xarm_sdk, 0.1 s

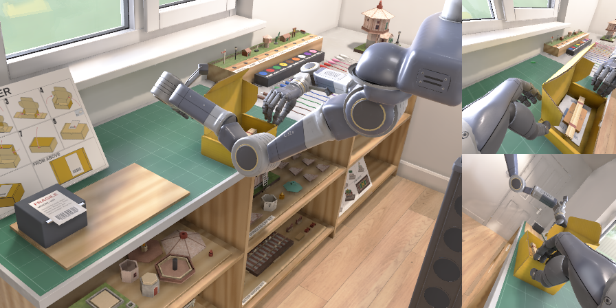R 541 -184 828, 2 60 -80, 1 80 60, 18, tips 15 31 125, 21 63 126, 4 66 126, -12 63 122, -27 65 109. L 640 63 897, -28 -55 -78, -87 50 -4, 46, tips 15 -18 124, 21 -78 125, 4 -79 125, -13 -79 122, -27 -81 110. Base. Camera -250 1116 1572, 51 -70 -50, -78 -62 6
right.set_servo_cartesian([540.5, -184.2, 828.3, 143.2, 0.6, 178.8])
right.set_gripper_position(160)
right.move_thumb(14.7, 31.2, 124.6)
right.move_index(21.2, 63.0, 125.9)
right.move_middle(3.8, 65.6, 126.3)
right.move_ring(-12.4, 63.0, 121.8)
right.move_little(-27.0, 64.6, 109.3)
left.set_servo_cartesian([639.7, 62.8, 897.2, -177.4, -38.4, -121.3])
left.set_gripper_position(406)
left.move_thumb(15.1, -17.6, 124.0)
left.move_index(21.0, -77.9, 125.2)
left.move_middle(4.0, -79.1, 125.2)
left.move_ring(-12.9, -78.5, 121.7)
left.move_little(-27.3, -81.0, 109.5)
base.move(0.0, 0.0, 0.0)

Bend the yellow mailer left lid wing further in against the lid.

right.set_servo_cartesian([540.0, -183.6, 820.0, 144.2, 0.1, 178.7])
right.set_gripper_position(27)
right.move_thumb(14.4, 31.8, 124.2)
right.move_index(21.2, 60.8, 125.5)
right.move_middle(4.8, 55.6, 123.3)
right.move_ring(-12.4, 63.5, 121.8)
right.move_little(-27.1, 64.5, 109.3)
left.set_servo_cartesian([637.9, 46.7, 896.7, -177.1, -39.4, -117.0])
left.set_gripper_position(334)
left.move_thumb(16.1, -26.6, 123.0)
left.move_index(21.0, -72.9, 125.1)
left.move_middle(4.1, -76.1, 125.1)
left.move_ring(-12.9, -74.5, 121.7)
left.move_little(-27.3, -77.0, 109.5)
